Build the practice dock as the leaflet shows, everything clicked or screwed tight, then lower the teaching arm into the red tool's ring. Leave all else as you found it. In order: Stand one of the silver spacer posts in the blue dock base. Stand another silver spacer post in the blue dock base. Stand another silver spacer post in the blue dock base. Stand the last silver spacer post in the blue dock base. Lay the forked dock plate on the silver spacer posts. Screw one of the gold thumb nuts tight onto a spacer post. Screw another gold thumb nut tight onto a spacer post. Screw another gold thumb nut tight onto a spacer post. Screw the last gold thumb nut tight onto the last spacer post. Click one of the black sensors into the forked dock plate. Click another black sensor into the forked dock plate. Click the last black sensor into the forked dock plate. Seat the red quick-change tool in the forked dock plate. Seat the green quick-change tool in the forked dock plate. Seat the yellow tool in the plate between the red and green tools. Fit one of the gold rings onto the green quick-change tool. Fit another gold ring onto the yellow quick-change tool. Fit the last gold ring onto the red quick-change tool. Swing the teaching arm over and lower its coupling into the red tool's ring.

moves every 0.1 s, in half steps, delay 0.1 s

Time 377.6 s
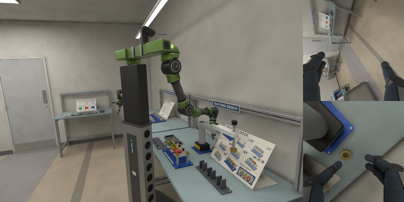C509 R637655593506600505553492584054t500464646i512535646m488535647e569576568 L390592708446558561538582457126t500575645i512426647m488426647e465583625

R496560473
R494542487
hold
hold
R497500499
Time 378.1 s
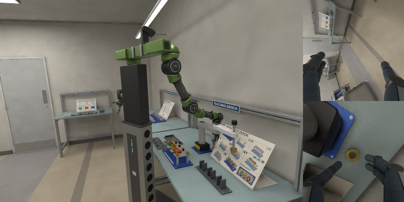C509 R637664588502600502566497575054t500464646i512535646m488535647e574573569 L390592708446558561538582457126t500575645i512426647m488426647e465583625

hold
hold
hold
R496520501
R494542502501502502500
R494558502
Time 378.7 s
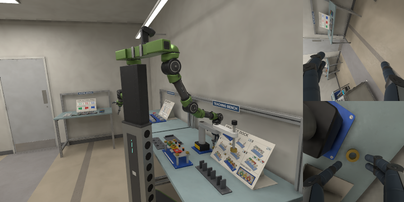C509 R637667588502600502566497575054t500464646i512535646m488535647e576573570 L390592708446558561538582457126t500575645i512426647m488426647e465583625

R496558501
R497542499
hold
R499506498
hold
